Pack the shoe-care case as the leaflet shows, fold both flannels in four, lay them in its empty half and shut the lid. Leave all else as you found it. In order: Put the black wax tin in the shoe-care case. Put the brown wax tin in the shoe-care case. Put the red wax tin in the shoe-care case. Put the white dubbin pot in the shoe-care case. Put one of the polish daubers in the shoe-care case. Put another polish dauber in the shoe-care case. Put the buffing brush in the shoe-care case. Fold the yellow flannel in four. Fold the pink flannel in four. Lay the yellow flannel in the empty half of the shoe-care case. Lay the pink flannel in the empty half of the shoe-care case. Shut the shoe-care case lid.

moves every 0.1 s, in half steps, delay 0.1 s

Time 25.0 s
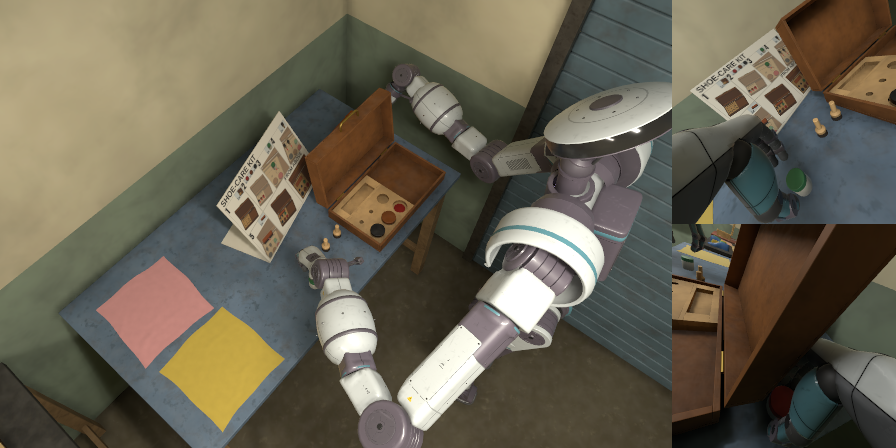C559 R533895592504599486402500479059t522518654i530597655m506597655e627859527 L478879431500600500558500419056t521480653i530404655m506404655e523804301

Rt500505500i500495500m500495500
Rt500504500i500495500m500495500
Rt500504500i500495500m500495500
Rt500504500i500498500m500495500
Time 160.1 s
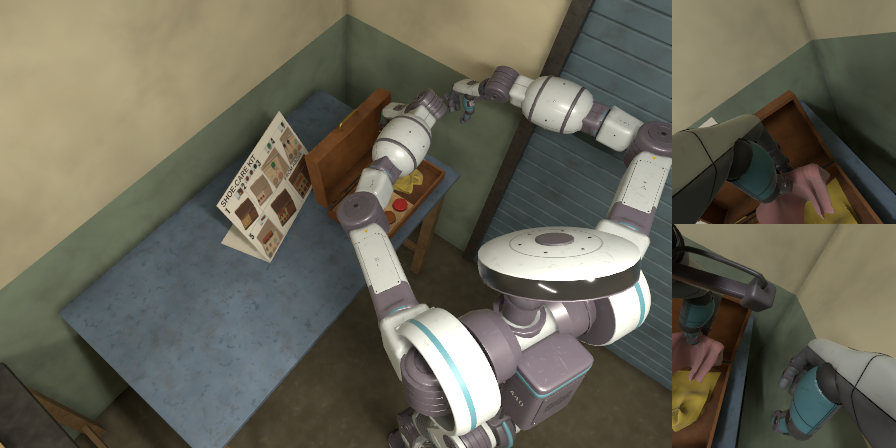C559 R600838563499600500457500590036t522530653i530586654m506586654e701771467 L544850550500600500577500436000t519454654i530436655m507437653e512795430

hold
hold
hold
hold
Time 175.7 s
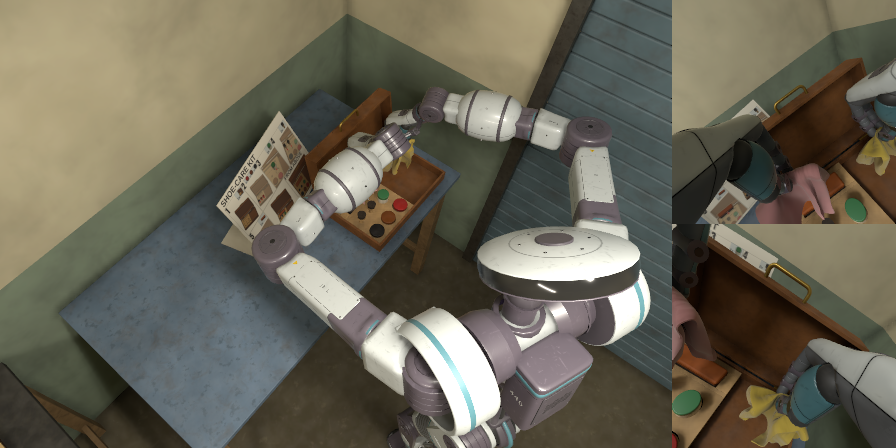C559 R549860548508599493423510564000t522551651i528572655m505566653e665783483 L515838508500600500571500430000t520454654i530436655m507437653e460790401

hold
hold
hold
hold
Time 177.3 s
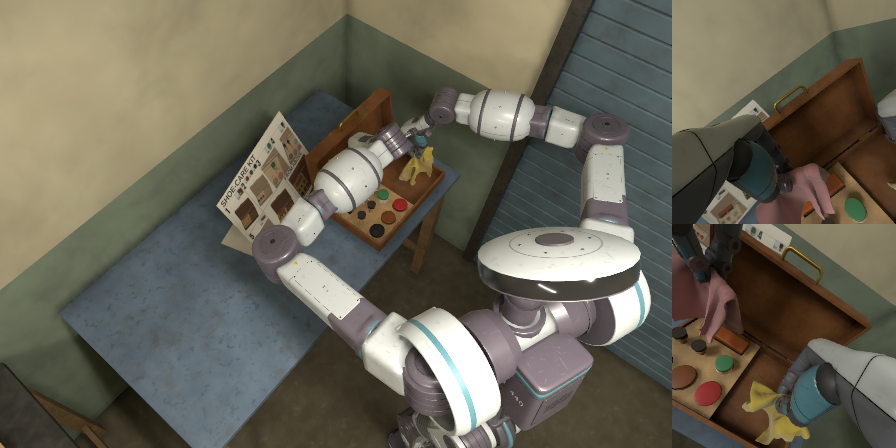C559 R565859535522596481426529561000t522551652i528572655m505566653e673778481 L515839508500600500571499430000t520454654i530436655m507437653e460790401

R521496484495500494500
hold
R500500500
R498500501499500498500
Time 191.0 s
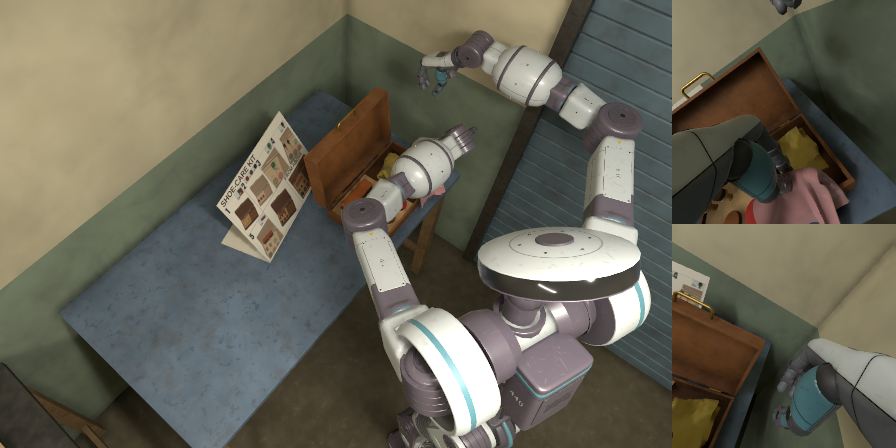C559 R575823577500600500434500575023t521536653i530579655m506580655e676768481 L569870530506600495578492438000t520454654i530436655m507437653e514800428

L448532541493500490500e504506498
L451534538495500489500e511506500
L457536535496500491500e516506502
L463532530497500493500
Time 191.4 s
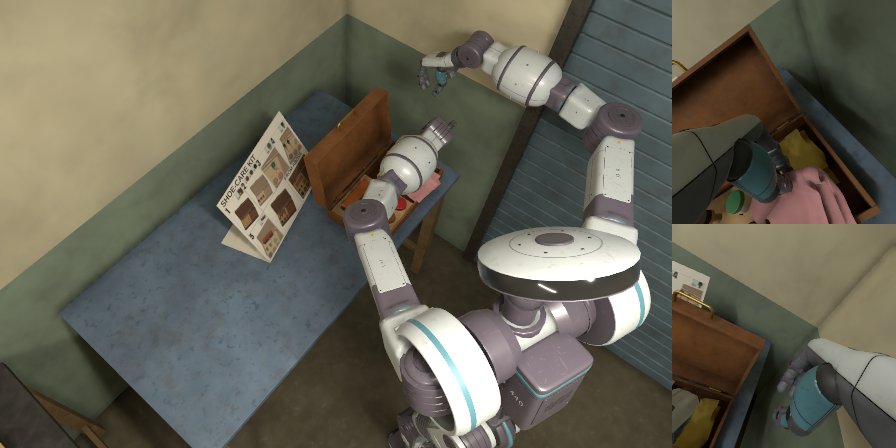C559 R575823577500600500434500575023t521536653i530579655m506580655e676768481 L560877537512599489577484439000t520454654i530436655m507438653e515801428

L469534523495500494500
L472532521495500494500
L473530523497500493500
L476532520497500493500
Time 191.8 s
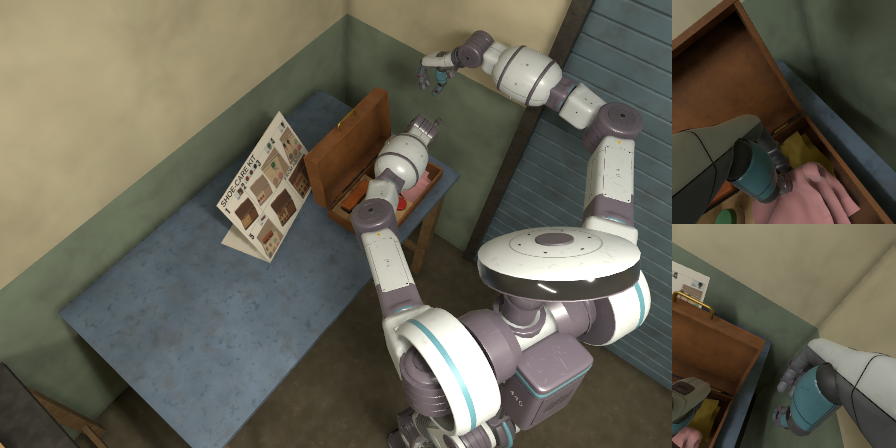C559 R575822577500600500434500575023t521536653i530579655m506580655e676768481 L552884543518597485576476440000t520454654i530436655m507438653e521802429

L480528518498500495500
L486516513
hold
hold
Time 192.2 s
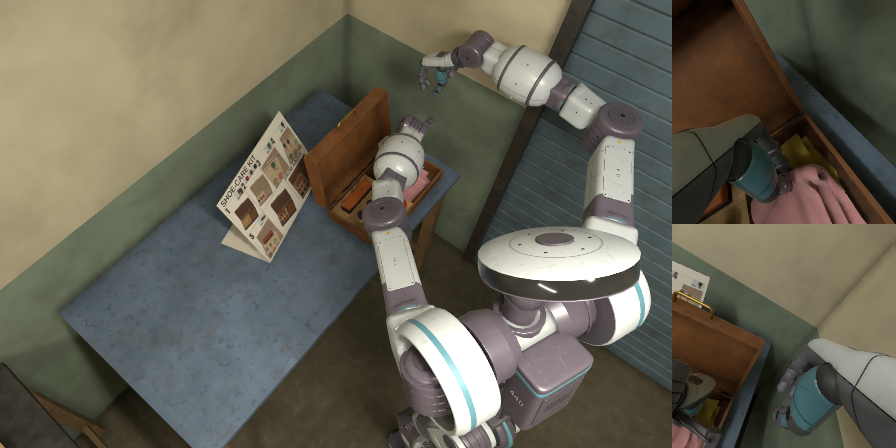C559 R575823577500600500434500575023t521536653i530579655m506580655e676768481 L548889546522596483575472440000t520454654i530436655m507438653e528802430

hold
hold
hold
Lt505469488i499520491m500506497
Lt504485494i499506496m499497499
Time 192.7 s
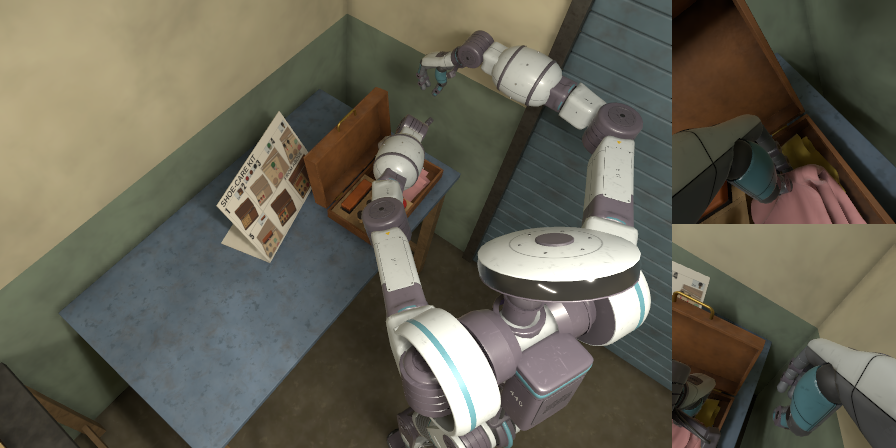C559 R574823577500600500434500575023t521536653i530579655m506580655e676768481 L548889546522596483575473440000t520454654i530436655m507438653e528802430

Lt503502499i501491500m499487501
Lt503510500i503486500m500486501
Lt503513501i502485499m500485501
Li501490500m500493501
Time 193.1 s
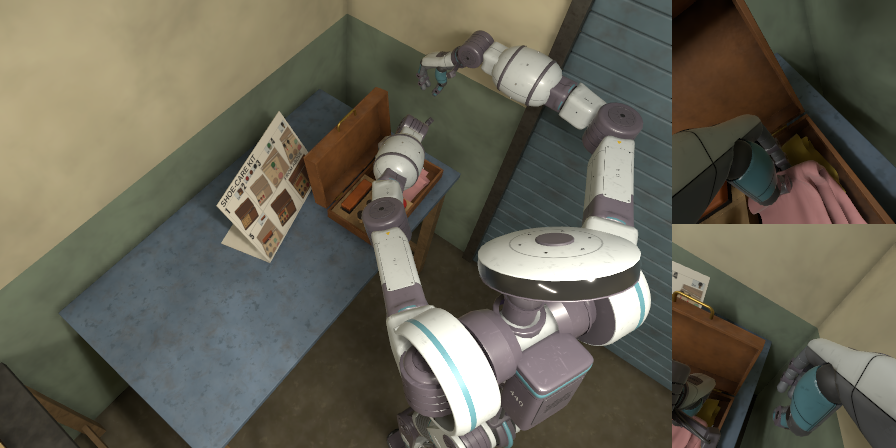C559 R575823577500600500434500575023t521536653i530579655m506580655e676768481 L548889546522596483575473440006t521455652i530429655m506427654e528802430

Lt500503500i500497500
Lm500501500
L500492500501500502500
L498476501505500506500
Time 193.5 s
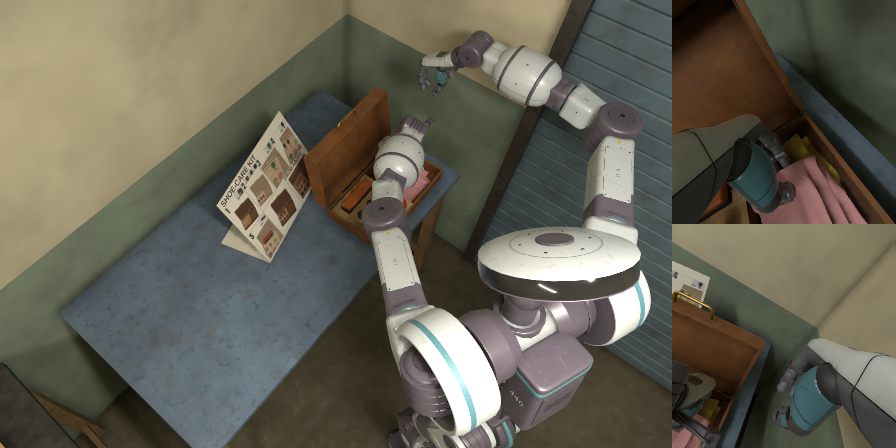C559 R575823577500600500434500575023t521536653i530579655m506580655e676768481 L548889546522596483575473440024t522464653i530420655m506420655e528802430

L496464500507500510500
L497460497508498512500
L501454493510500513500
L504444489515500518500e447480495
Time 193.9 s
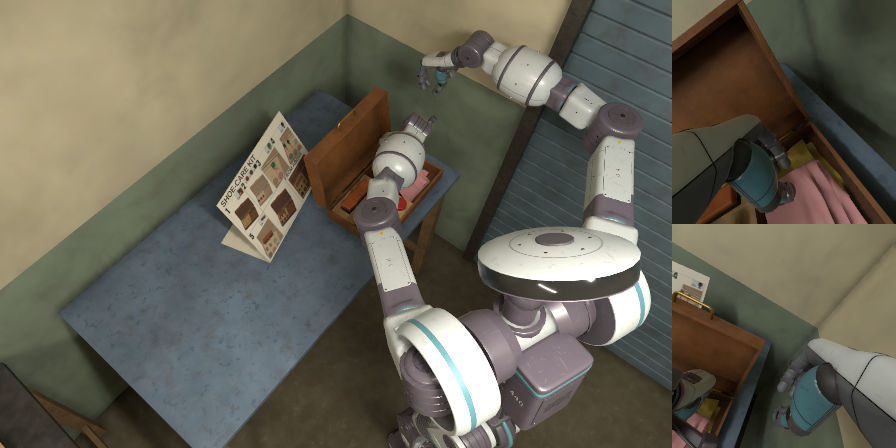C559 R574823577500600500434500575023t521536653i530579655m506580655e676768481 L548883547515598488577480439023t522464653i530421655m506421655e522801430

L505438487515500519500e453474497
L508440488513500518500e465474500
L506460489508500512500e480484500
Le492494501
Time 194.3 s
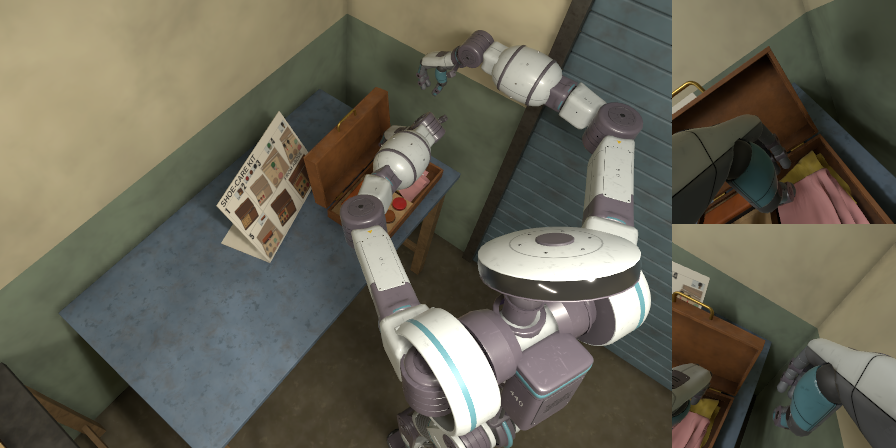C559 R574822577500600500434500575023t521536653i530579655m506580655e676768481 L548870545502600499578497438023t522464653i530421655m506421655e512796429

L501494502501500502500
hold
hold
R484496494t500497500i500504500m500503500 L503502483506506504500t500503500i500496500m500496500
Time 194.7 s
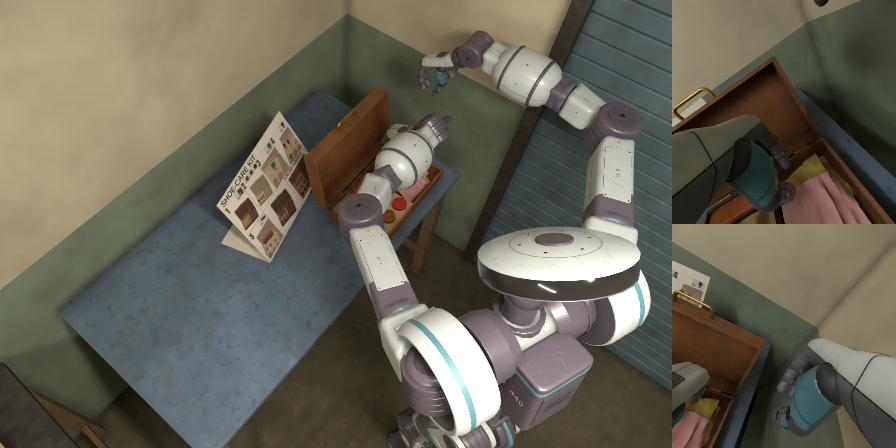C559 R575823577500600500434500575023t521536653i530579655m506580655e676768481 L549869544500600500578500438023t522464653i530421655m506421655e511796429

R465496485501498502500t500496500m500504500 L509508463513512509500
R439496473503494503500 L512516440519518513500t500503500
R422492467506494504500 L513514428524522513500e423516465
R413492463504494505500 L514518415524522513500e423514460
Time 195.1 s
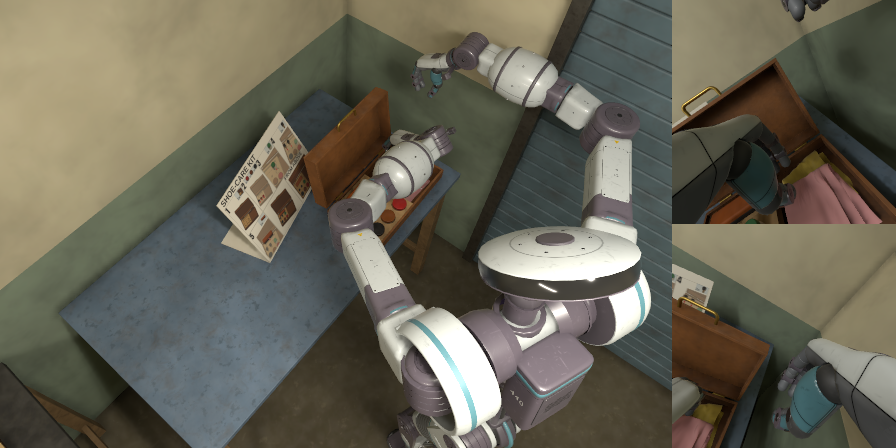C559 R568822575498600501433498574029t521533653i530583655m506583655e674768482 L550870538494599509573510433029t521466653i530417655m506417655e502798425

R413492463504494505500 L514522406522522514500e429514460
R413494463504494505500 L513526402523522516500e434518460
R415494464504494505500 L510526401523522516500e440518459
R413492463504492505500 L506526396522522514500e444516459
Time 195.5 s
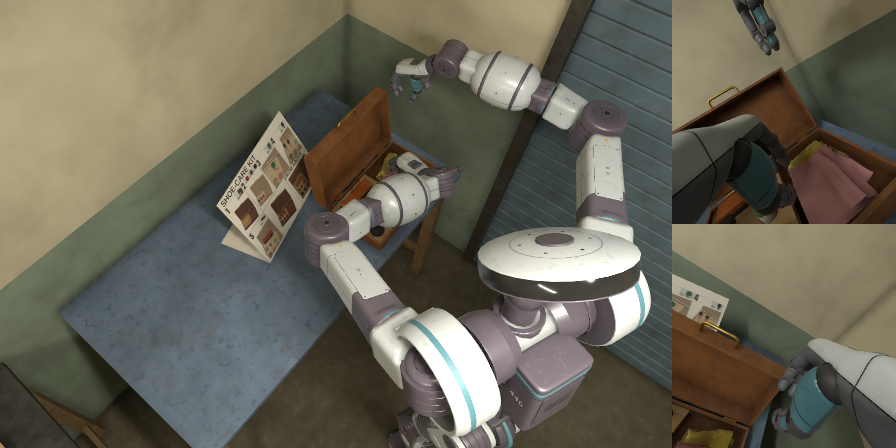C559 R549821567495600504430494571030t521533653i530583655m506584655e666769484 L553873520486595528559531425030t521467653i530417655m506417655e487801417

R413490463504492505500 L502526394522520514500e449516460
R413494463504494505500 L501528392522520514500e456518461
R413494463504494505500 L500530393519520513500e462518465
R414490464505494506500 L499528402520520515500e468516468
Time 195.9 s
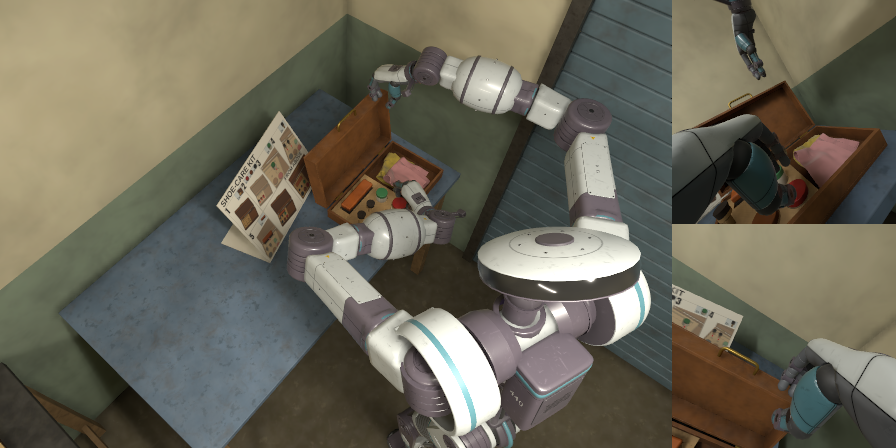C559 R533819561492600506427490567030t521533653i530583655m506584655e657769486 L554878501483588544545547424030t521467653i530417655m506417655e476805409

R414494464505494506500 L502532407522520514500e476520471
R421494466504494505500 L504536408522518514500
R432492471503494503500e456496505 L505540410519516513500e481558447
R452496480502496504500 L509540428516514510500e485572437
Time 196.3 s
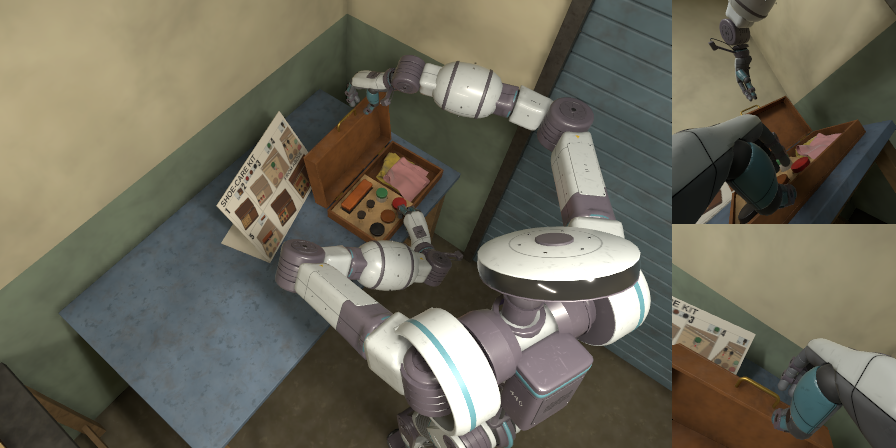C559 R513817552488599510424485563030t521533653i530583655m506584655e646770488 L554884479482577561527564428030t521467653i530417655m506417655e470809402

R470498487 L511536451513512509500e490564443
R489498494501500502500 L508520479e497536469
L504510494503504503500
hold
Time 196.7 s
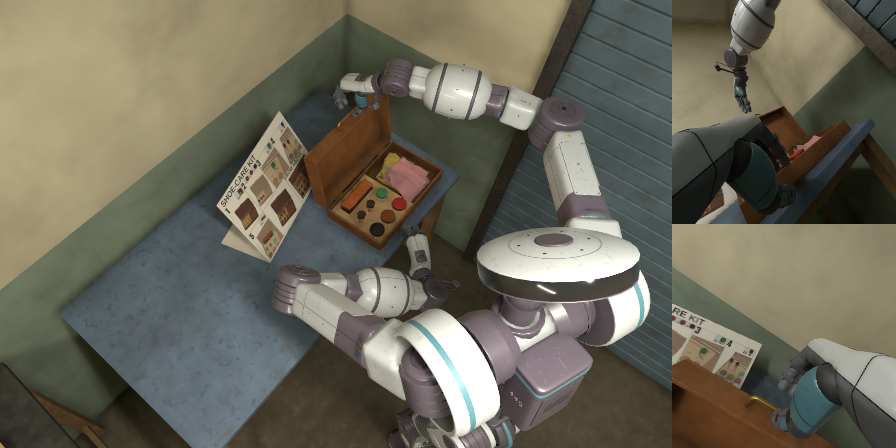C559 R505816549487599511423483562030t521533653i530583655m506584655e641769488 L556890467483570570517572432030t521467653i530417655m506417655e468822392

L498502501500500500500
R498504501 L498502501t500498500i500502500m500502500
R496510502 L494506505t500494500i500505500m500505500
R495520502 L487510510t500495500i500505500m500505500
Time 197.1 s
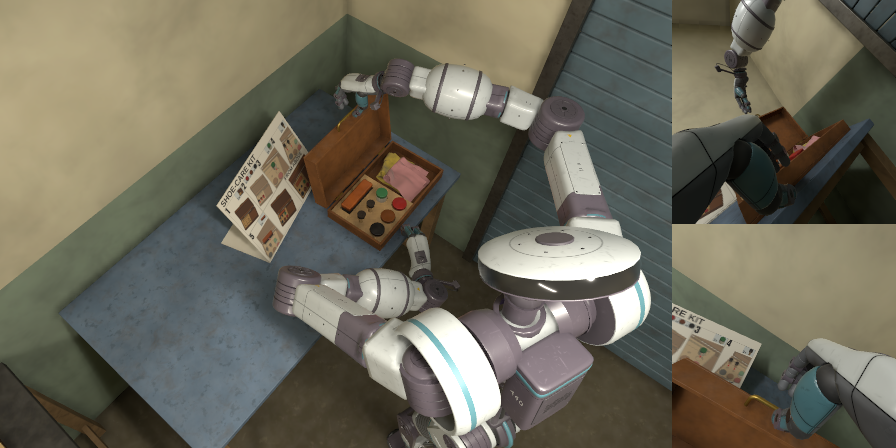C559 R506817550486598511423483562030t521533653i530583655m506584655e641769488 L556890468483569570516572433030t521467653i530417655m506417655e468822391

R495526504 L483512512t500496500i500506500m500505500
R496528506 L484512514t500496500i500506500m500505500
R496526506 L484510514i500506500m500505500e496494502
R495528504 L484512514t500496500i500506500m500505500e496492502
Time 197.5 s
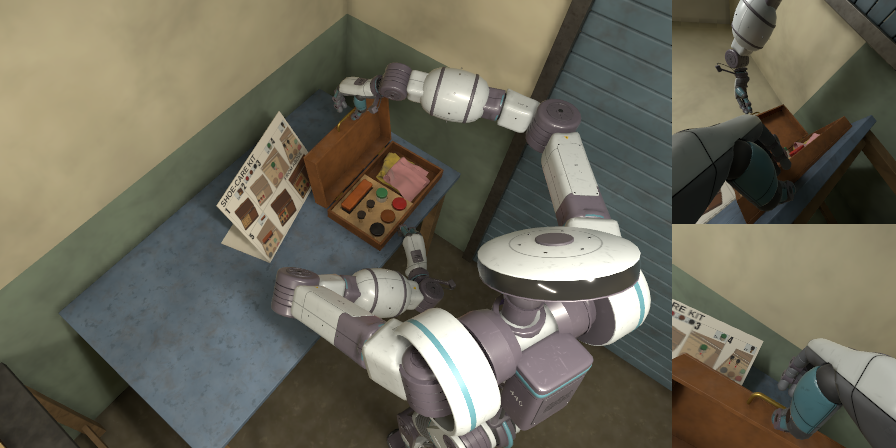C559 R505822550486599511423483562030t521533653i530583655m506584655e640772488 L553893470483569570516572433017t522461653i530424655m506423655e467822390

R495526504 L483512512t500496500m500505500
R496522506 L485512511t500496500
R497514503 L490508507t500498499i500503499m500501499
Lt500492498i499506498m500503499
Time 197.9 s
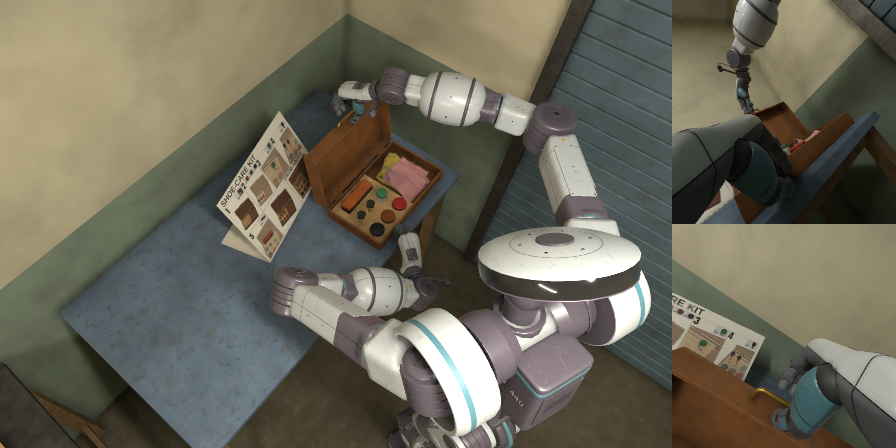C559 R504827551486599511423483562030t521533653i530583655m506584655e638774488 L550895473483569570516572433007t522456653i530429655m506429655e467821390

Lt500499500i499500500m500501500
Lt500496499i500502499m500502500
Rt500503500i500498500m500497500 Lt501492498i500504499m500503499
Rt500506500i500494500m500494500 L500500500t500502501i501498501m500499500
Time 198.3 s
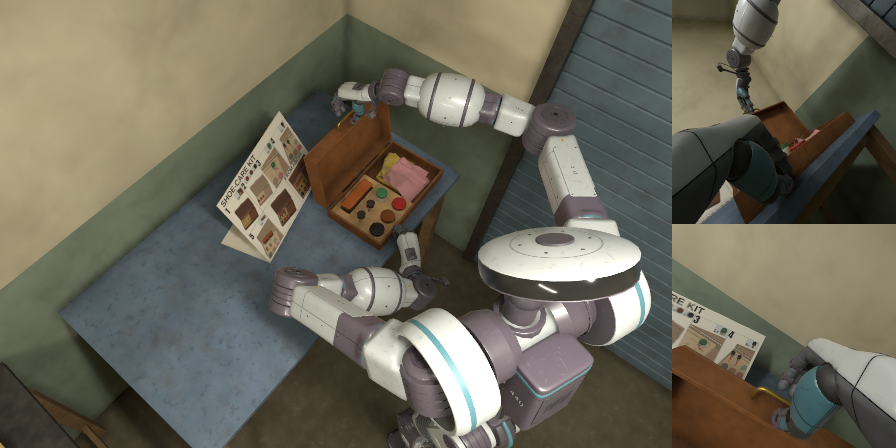C559 R504827551486598511423483561030t521533653i530583655m506584655e638775487 L549895473483569570516572433001t522453652i529432654m506431654e466821390

hold
Rt500505500i500494500m500494500
Rt500504500i500494500m500494500
Rt500504500i500494500m500494500
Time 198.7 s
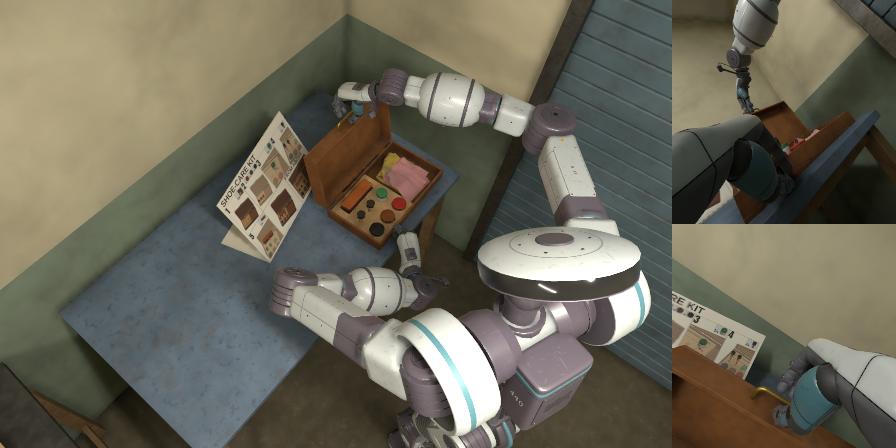C559 R504828551486598511423483561019t521538653i530577655m506578655e638775488 L549896473483569570516572433003t522454653i530430655m506430654e466821390

Rt500504500i500494500m500494500
Rt500504500i500494500m500494500
Rt500505500i500494500m500494500
Rt500501499i500497499m500499499
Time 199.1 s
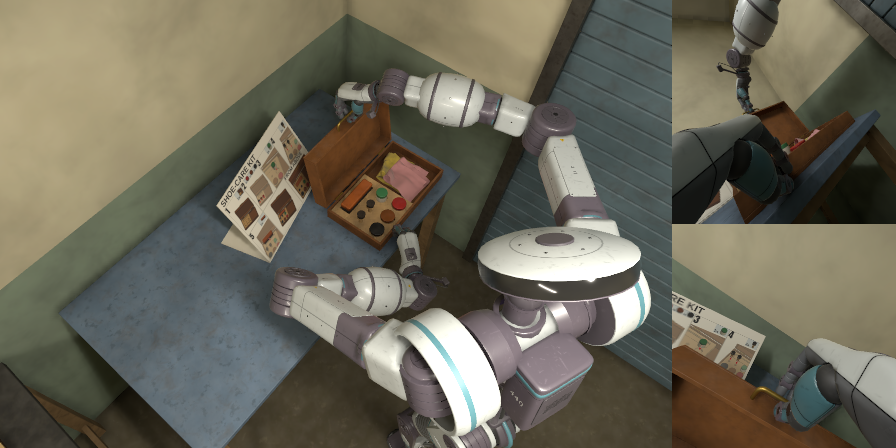C559 R504828551486598511423483561007t521542653i530570655m506570655e638775488 L549896473483569570516572433004t522454653i530430655m506430654e466821390

R505500496t501505498i500497498m500499498
R526496480504500505500t501512496i499493496m500497497
R551490462509500509500t502517494i499489495m500494497
R572488445511500515500t502515495e610510485
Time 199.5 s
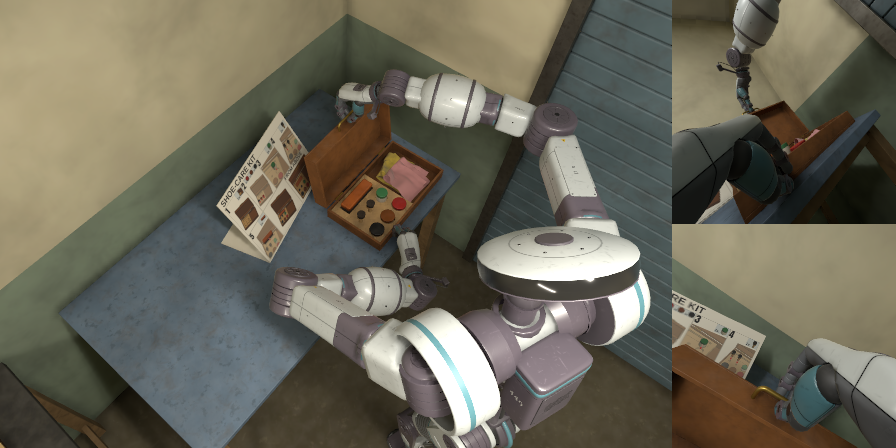C559 R505827550485598512423481561003t521545652i530568654m506569654e641775487 L549896473483569570517572433004t522454653i530430655m506430654e466821390

R582492439511500515500e618514479
R583500436511500515500e618522471
R581508437511500515500e615530463
R579516438510498517500t501513496e610534457
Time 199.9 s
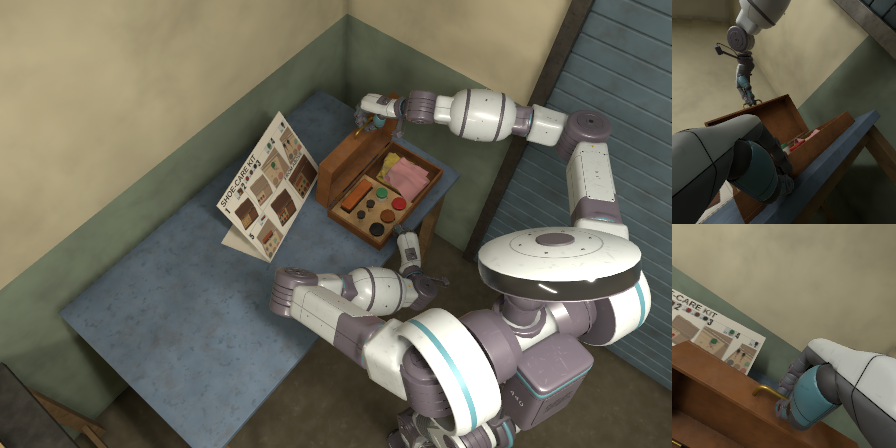C559 R520826538476595520426468559000t522547652i529567654m506568654e665779483 L549896473483569570516572432004t522454653i530430655m506430654e466821390

R579524438510498517500e606538452
R579534438511500515500e599540446
R577540441511500515500e593542443
R572546445512500517500e586544437
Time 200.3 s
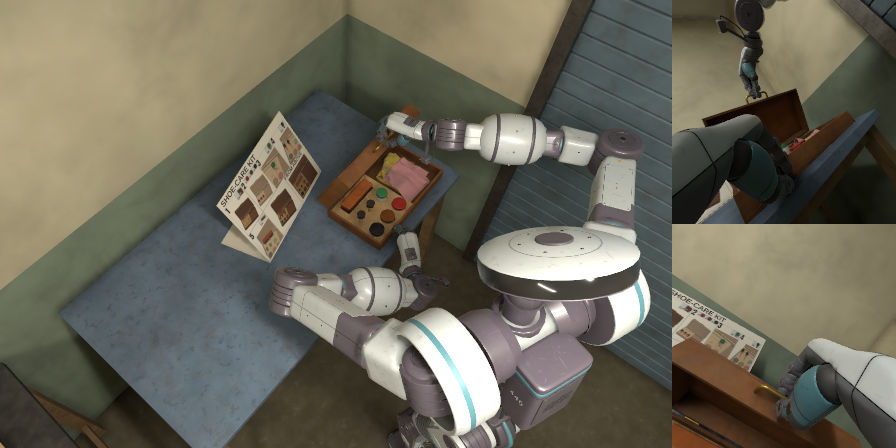C559 R536831525465589528430455556000t522547652i529566653m506567654e687787473 L549896473483569570516572433004t522454653i530430655m506430654e466821390

R568554447512500517500e579538438
R564558451511500515500e567522445
R560564453511500515500e557514452 L501500497
R554566458511500515500e548524452 L502490490
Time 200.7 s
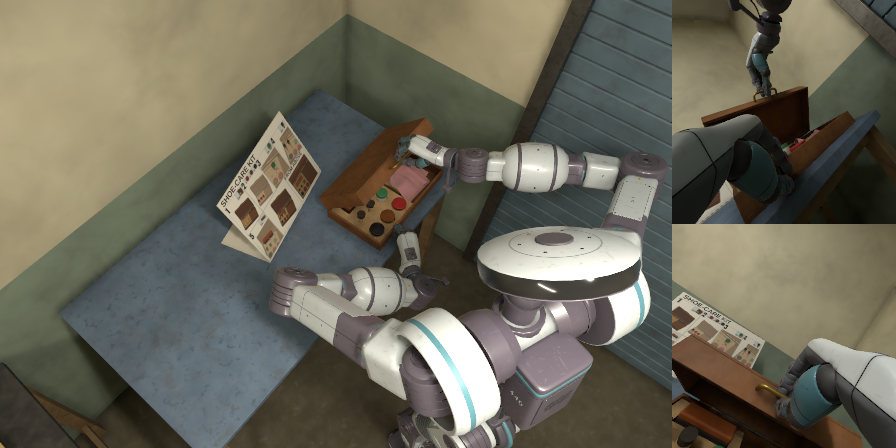C559 R550842515455582536436442551000t522548652i529566653m506567653e703795461 L549895473483569570516572433004t522454653i530430655m506430654e466821390

R545566464510500513500 L506480480
R541566468510500513500 L505472472e489490496
R538570472510500513500 L501472464e484496485
R533568476510500513500 L489472457e469510457
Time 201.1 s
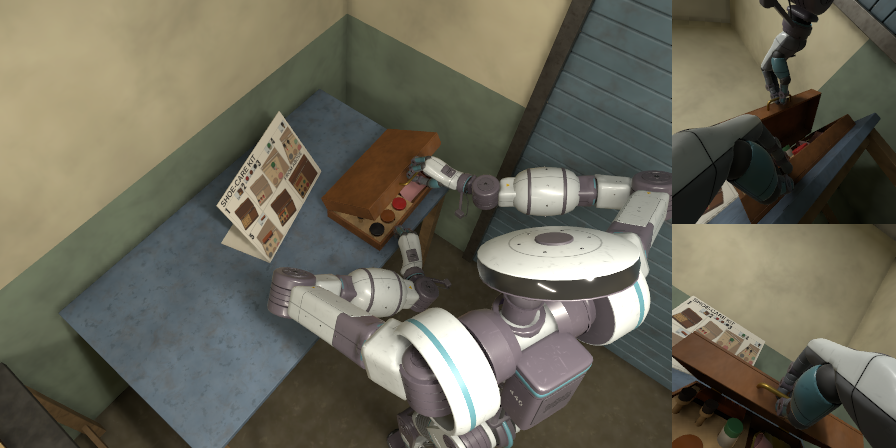C559 R559855507447574542442433546000t522548652i529565653m506566653e712802450 L550892470483570570516572432004t522454653i530430655m506430654e465820389

R525556482509500509500 L472478443e457510438
R518544485508500507500 L454480433
R515538489508500507500t500511496m501496498 L444480429e440498411
R516544491506502508500 L447486432e445502408
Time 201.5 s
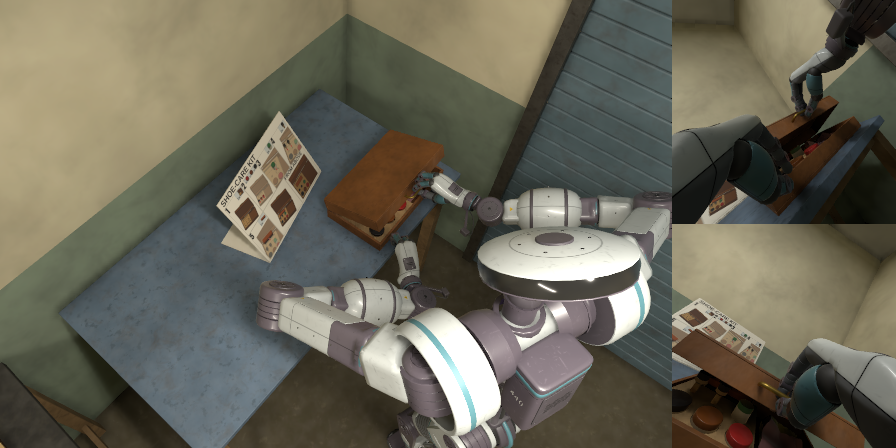C559 R565867503442567546447426542000t522549652i529565653m506566653e715811442 L545886458483569570516572432004t522454653i530430655m506430654e456820379

R514544492506502508500 L457488445e459494433
R510540493507500506500 L474490466
R510538493506500504500 L489498485
R507532497504500505500
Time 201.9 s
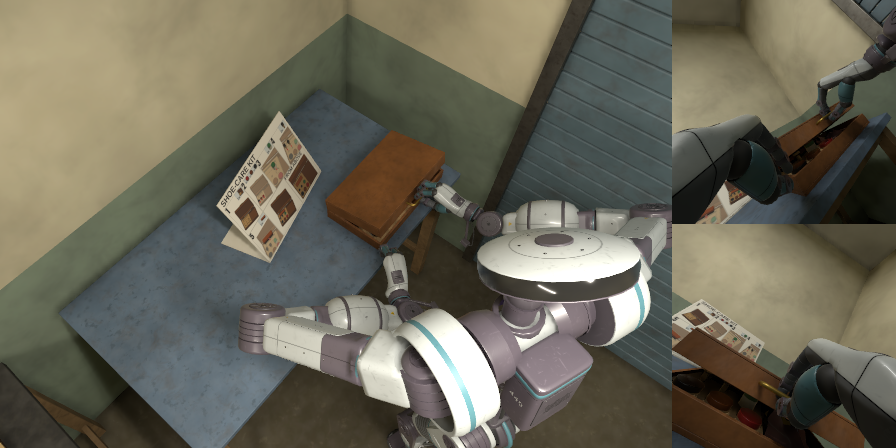C559 R567876501438562548451422539000t522549652i529565653m506566653e714818437 L536883447483569570516572433004t522454653i530430655m506430654e447819365

R505524498
R504518498502500504500
R504514498
R504516498503502501500
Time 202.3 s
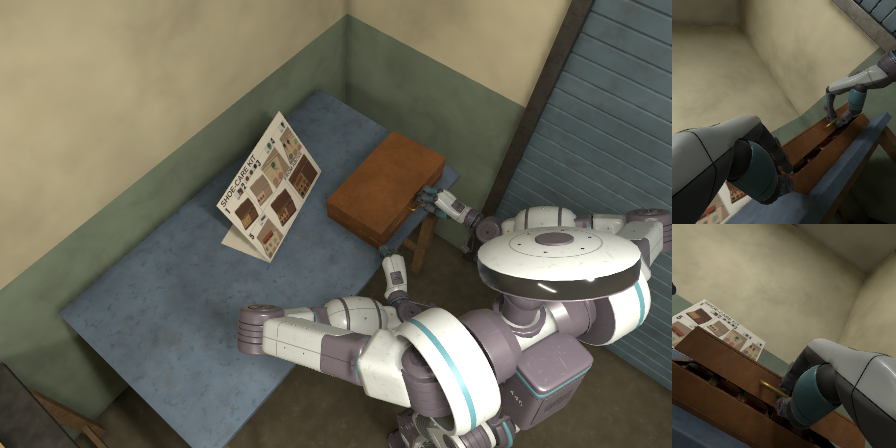C559 R568882500436559549454419537000t522550651i529565653m507565653e713821436 L535884447483569570516572433004t522454653i530430655m506430654e447819364

R503516501
R503518501503500501500
R503516501e494502505
R502512499
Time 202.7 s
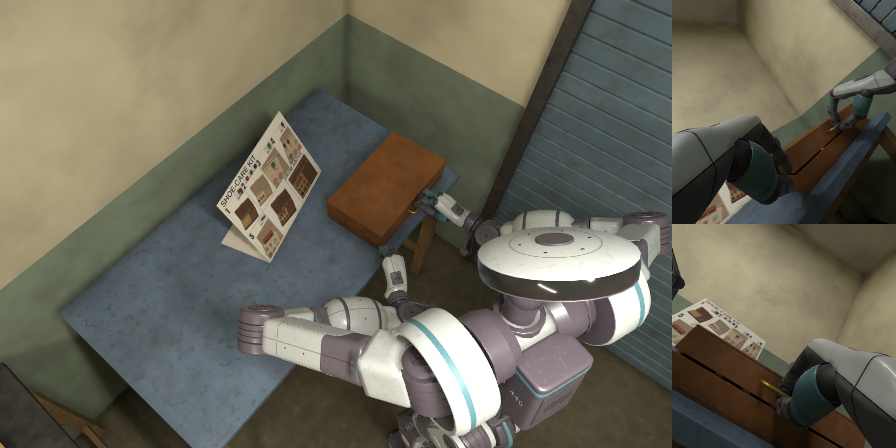C559 R568886500436558550454419536000t522550651i529565653m507565653e712824435 L535884446483569570516572433004t522454653i530430655m506430654e447819364

Rt500509497i500491497m500497499
Rt502509497i500492498m500499500
Ri500491497
R503502501t502509497i500490497m500498500
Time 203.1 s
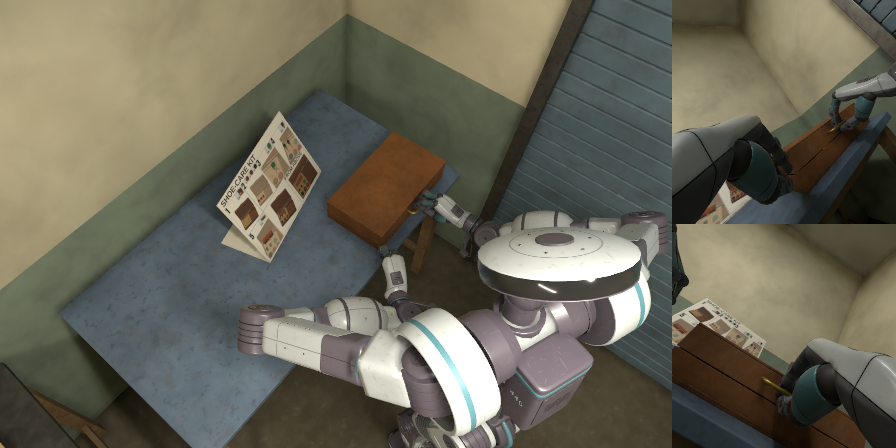C559 R568887500436558550455418536000t521553650i530567654m506565653e711824435 L535884446483569570517572433004t522454653i530430655m506430654e447819364

Ri500489496
hold
Rt502509497i499488496m500497499 L498498501
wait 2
R502502499i499487495
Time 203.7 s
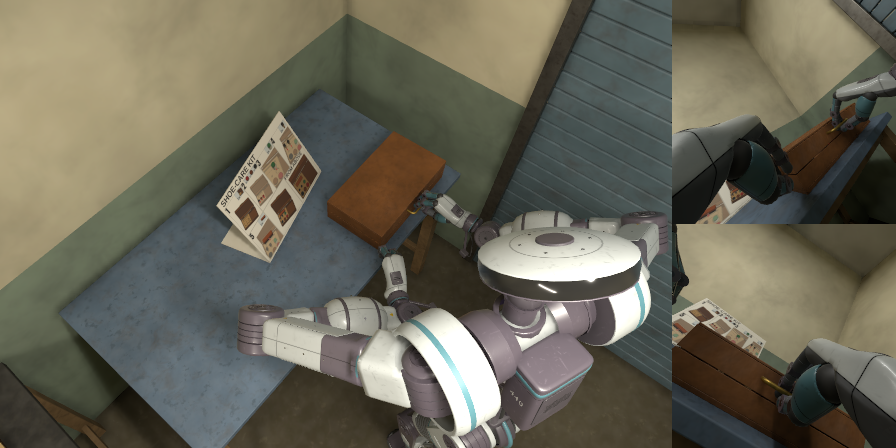C559 R568887500436558550455418536000t522554651i531567655m506564654e711824435 L535884447483569570517572433004t522454653i530430655m506430654e447819364

Rt502510497
hold
R502506499
R502508499m500497499
R502508499i499486495
R502508499500500500500t502510496m500495498
hold
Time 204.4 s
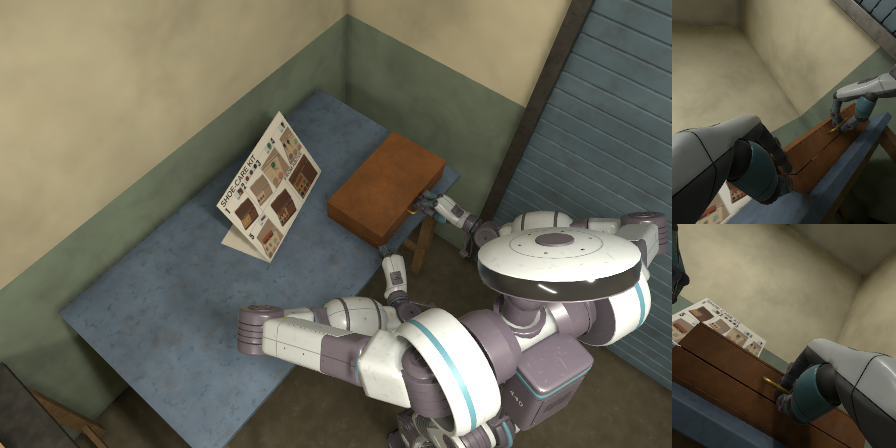C559 R568888500436558551455418536000t522554651i531567655m506564654e711824435 L535884446483569570517572433004t522454653i530430655m506430654e447819364

R502506499
L500498500t500501500i500499500m500499500
R504504498t501504498i498491496m500500499 L493490490t500505500i500495500m500495500
R504500498t500492501i499503499m500509501 L484480479t500508500i500492500m500492500
R505498496t500483502i500509499m500516502 L477474473t500510500i500489500m500489500e476478476
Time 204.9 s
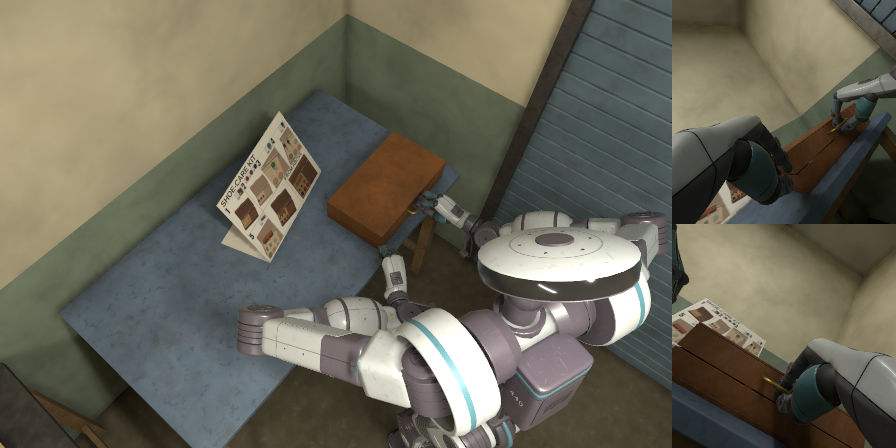C559 R568888500435557550455418536000t522555651i531568655m506563654e711824435 L535883446483569570516572433006t522455653i530429655m506429654e446818363

R505492498t500482502i500512499m500514501 L476474471t500511500i500489500m500489500
R504490498i499512500m500510500 L476474471t500512500i500488500m500489500e476486456
R503490501i499507500 L478476471t500512500i500489500m500489500e476496438
R501492497i499502501m500504500 L476480471t500509500i500491500m500491500e479496444
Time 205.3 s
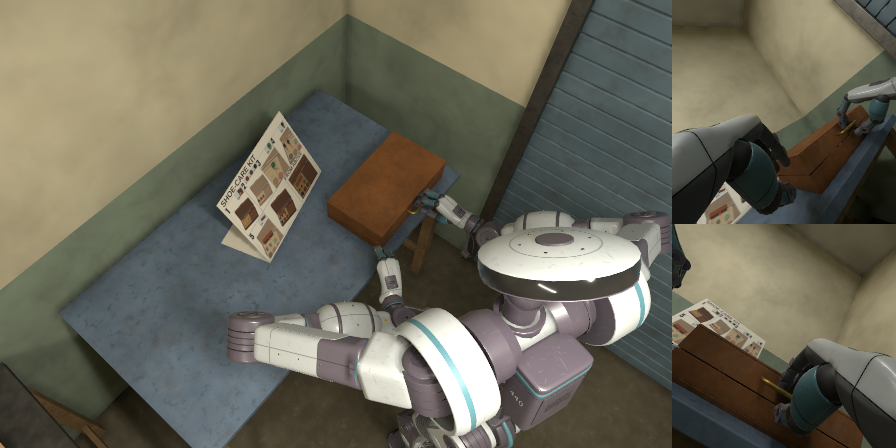C559 R569887499436558551455418536021t522537653i530579654m506578654e712823435 L530877440483569570516572433032t521468653i530416655m506416654e441815356

R503490497i500499500 L478480475
R513486490i500498500m500501500 L488488483
R525476482m500499500
R531470477
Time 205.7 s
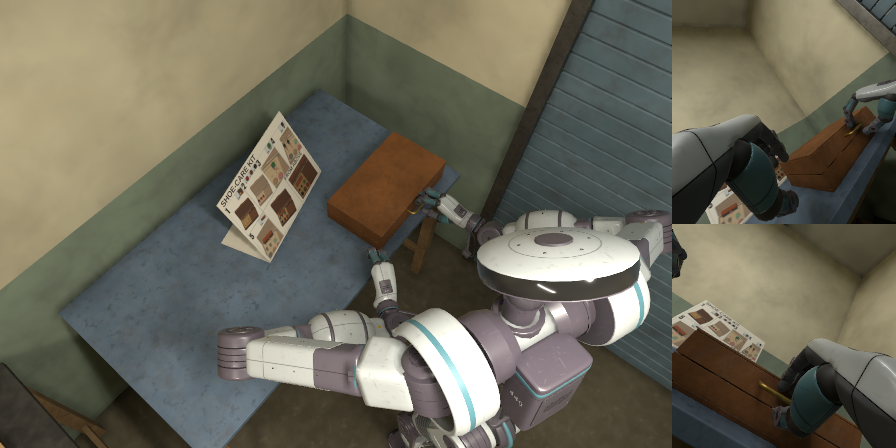C559 R570884498436558551455418536025t522536653i530581655m506582654e714821435 L526873435483569570517572433049t521477653i530407655m506407654e437813347

R531460477
R526438480
R520420480
R515422484
